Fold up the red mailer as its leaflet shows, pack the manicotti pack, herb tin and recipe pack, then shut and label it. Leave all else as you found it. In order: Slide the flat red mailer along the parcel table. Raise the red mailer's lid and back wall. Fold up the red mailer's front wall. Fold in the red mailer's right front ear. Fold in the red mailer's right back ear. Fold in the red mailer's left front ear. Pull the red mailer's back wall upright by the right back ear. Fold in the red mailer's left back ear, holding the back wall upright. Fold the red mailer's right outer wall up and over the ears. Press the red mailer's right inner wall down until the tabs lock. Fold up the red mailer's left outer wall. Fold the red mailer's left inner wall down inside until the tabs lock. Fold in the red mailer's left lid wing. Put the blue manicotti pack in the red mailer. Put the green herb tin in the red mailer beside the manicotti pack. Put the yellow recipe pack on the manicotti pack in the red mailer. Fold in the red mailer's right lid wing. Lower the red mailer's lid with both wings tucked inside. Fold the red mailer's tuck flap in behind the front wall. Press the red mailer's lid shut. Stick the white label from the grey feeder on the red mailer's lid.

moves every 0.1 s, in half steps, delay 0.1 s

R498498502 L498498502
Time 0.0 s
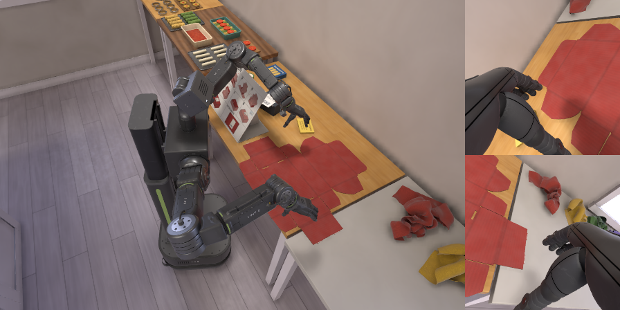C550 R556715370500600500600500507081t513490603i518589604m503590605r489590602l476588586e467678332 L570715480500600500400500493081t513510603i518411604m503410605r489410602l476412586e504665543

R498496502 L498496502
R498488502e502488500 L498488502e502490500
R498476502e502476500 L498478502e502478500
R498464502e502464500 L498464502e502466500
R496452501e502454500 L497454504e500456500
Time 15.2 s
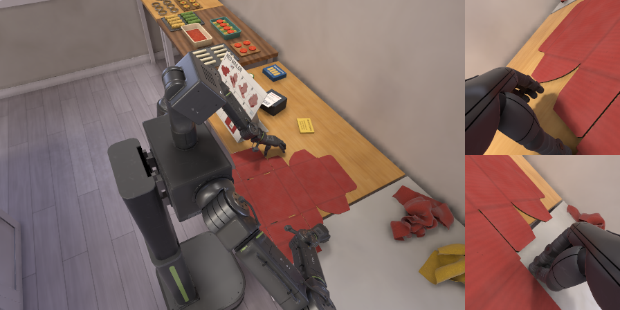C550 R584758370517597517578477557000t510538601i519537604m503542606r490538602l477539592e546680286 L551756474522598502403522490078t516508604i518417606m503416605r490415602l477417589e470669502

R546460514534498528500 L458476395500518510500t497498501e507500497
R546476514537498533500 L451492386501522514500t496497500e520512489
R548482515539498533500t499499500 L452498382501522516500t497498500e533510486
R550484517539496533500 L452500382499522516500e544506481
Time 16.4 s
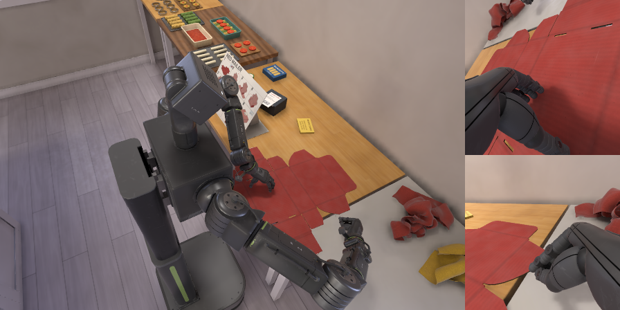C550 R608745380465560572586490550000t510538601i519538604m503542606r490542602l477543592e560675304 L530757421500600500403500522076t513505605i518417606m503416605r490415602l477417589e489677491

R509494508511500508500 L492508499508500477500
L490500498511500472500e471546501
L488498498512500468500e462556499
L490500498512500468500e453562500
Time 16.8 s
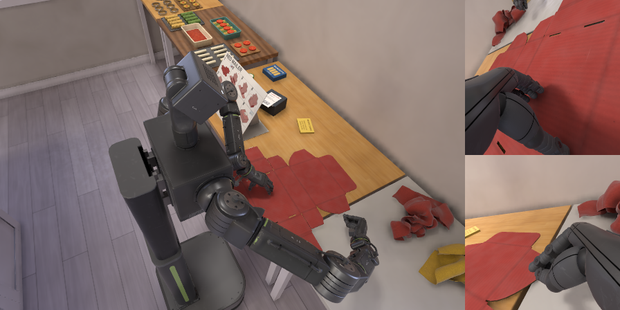C550 R610745382461552576586491550000t510538601i520538604m503542606r490542602l477543592e561677306 L529758421512599505403511523076t512505604i518417606m503416605r490415602l477417589e485684490

L490502498512500468500e448564497
L490502500512500468500e446564492
R494500511 L490502500512500466500e445560490
R484504546502498500500 L490504500512500466500t502500500e445558488
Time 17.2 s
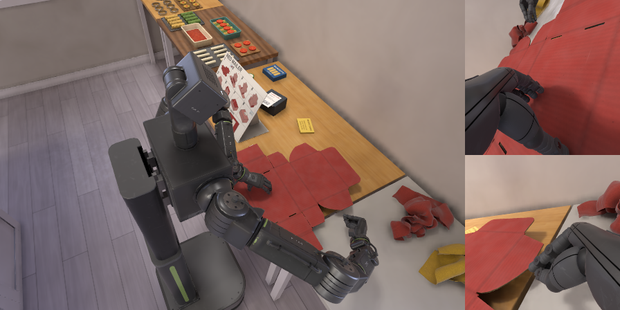C550 R610745382461553576586491550000t510538601i520538604m503542606r490542602l477543592e561677306 L528758420530595512407526525076t512505604i518417606m503416605r490415602l477417589e476694489

R475508583506496499500 L492504501512500470500e451550487
R467514608508496499500 L494504501508500479500
R465514616511496498500 L497504504503498492500
R465514616511496498500 L501504504497500508500t502500500e486502501
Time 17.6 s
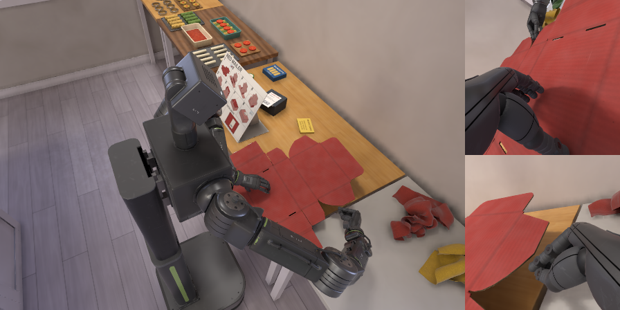C550 R606746395460550577585489551000t510538601i520538604m503542606r490542602l477543592e562682313 L527758420544588518412539527076t512505604i518417606m503416605r490415602l477417589e470701488

R467512604509496497500m500499499 L505502505493500519500e486496508
R478506567 L505502505487500526500
R486502532 L506500503487500528500
L506502503487500530500
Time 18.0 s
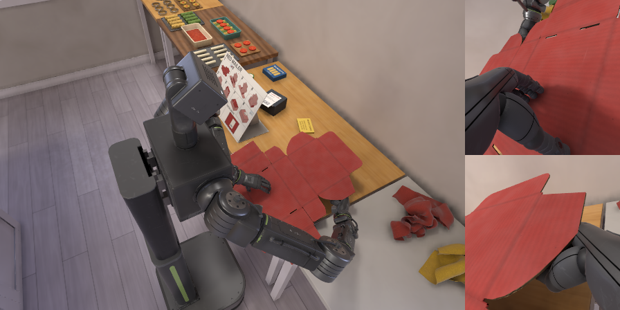C550 R602748411459547578584486553000t510538601i520538604m503542605r490542602l477543592e562687321 L528758421533593513408530525076t513505604i518417606m503416605r490415602l477417589e469699489

L506502501488500530500
L506504503488500530500t499500500
R506496503496500497500i501503501 L506506503488500532500
R523496510488500488500i501501501m500498500r500499500 L506506503488500532500m502502501e531466508
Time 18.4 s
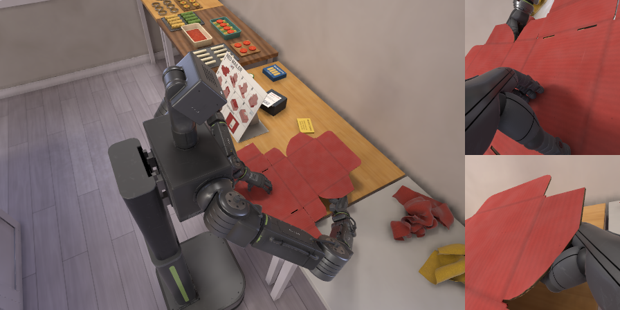C550 R601748411459547578584486553000t510538601i520538604m503543605r490542602l477543592e562687321 L529758421517598507404515523076t513505604i518417606m502415604r490415602l477417589e472695491

R528484511483498481500i501500500r500496500l500496500 L506508503488500532500m502502502
R504452501485494483500t500501500i500498499 L504508503488500532500m503502502
R470422487492490490500t501503500i499498499m501497499 L502510502488500532500
R436406474496488497500i499498499
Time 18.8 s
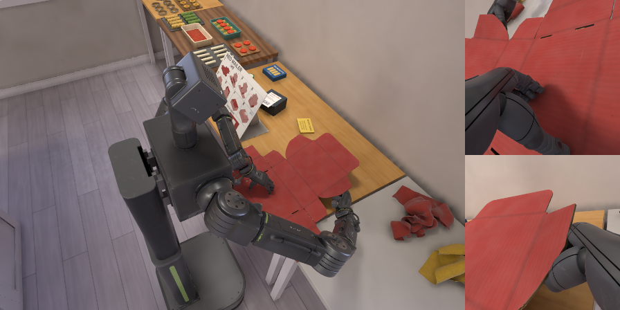C550 R604745412462556574582483555000t510537601i520537604m503542606r490539603l477540592e564681319 L530758422500600499402500522076t513505604i518417606m502415604r490415602l477417589e477689492

R417410467500486500500t502504499i499502500m501498498r500504500l500504500 Lm504502503
R405420465500486500500t502505499i498501501m500497498 L494512497499502508500m505503503
R397434463500486500500t502506499i499500501
R389450460500486502500t503507498i498494498m500495498r500497500l500498500
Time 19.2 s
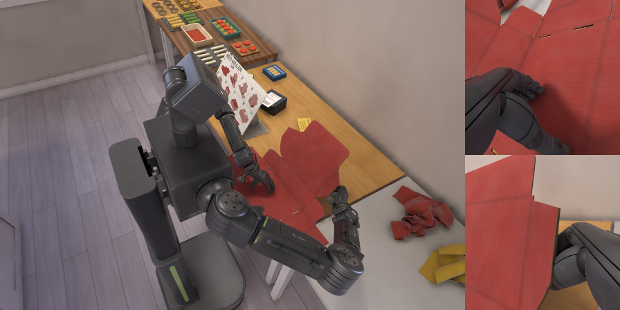C550 R591730406458557570577482561000t510539601i519539604m503543606r490541602l477543592e562671304 L530758422495600497402495522076t513505604i518417606m502416605r490415602l477417589e478688492

R384468457500484502500t503508498 Lm505502502
R380484456502484502500t504509497i498492497m501494497
R382496457502484500500t504510497
R384510455500484500500t504511495i498492496
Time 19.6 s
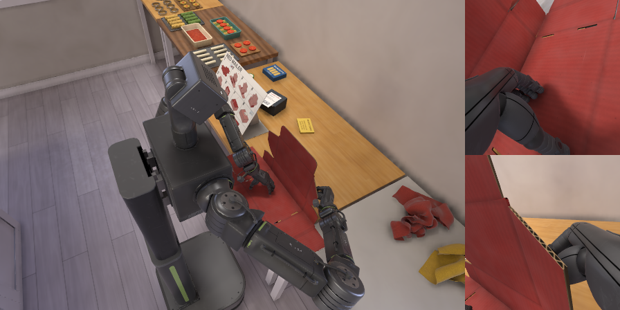C550 R571725399452557567572483567000t511540602i519537604m502543606r490538602l477540592e555668292 L530758422495600497403496522075t513505604i518417606m504417605r490415602l477417589e478688492

R398516459500484500500t504511495 Lm503501502
R430514473t504512494i498491496m501493496
R479506494500496502500t505511495i501491496r501498499 Lm503500502
R542490518500504502500t506506498i502498499m502495497r500502499l500503500
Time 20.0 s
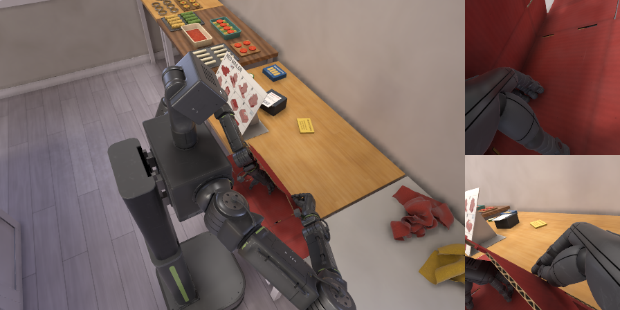C550 R556727393447557563567482572000t508540602i515537604m502544606r489539603l477540592e550669286 L530758421495600497403496522075t513505604i518417606m504417605r490415602l477417589e478688492

R589482536500512502500t505501500i502501500m502496498
R619486548500516500500l500503500
R629498551500516500500i500497499r500499500l500498500 Lm502499502
R631514552500516500500t504503500i500499500r500501500l500498500
